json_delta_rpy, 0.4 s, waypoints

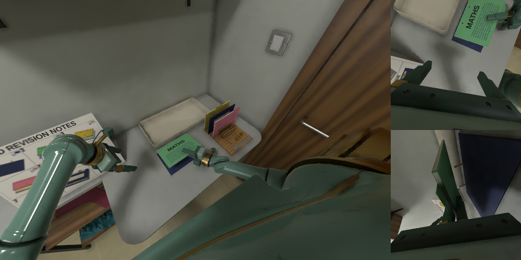R 452 -177 67, 84 51 -18, -20 -2 -98, 5. L 478 81 186, 15 -41 -90, -95 -30 -2, 110. Base. Head -31 50. Camera 110 -40 681, 55 -33 -77, -51 -86 0

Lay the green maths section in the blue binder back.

{"right": {"position": {"x": 7.6, "y": 3.5, "z": -11.0}, "rotation": {"roll": 0.0, "pitch": 0.1, "yaw": 0.0}, "grip": 0.00}, "left": {"position": {"x": -0.1, "y": -0.1, "z": 0.1}}}
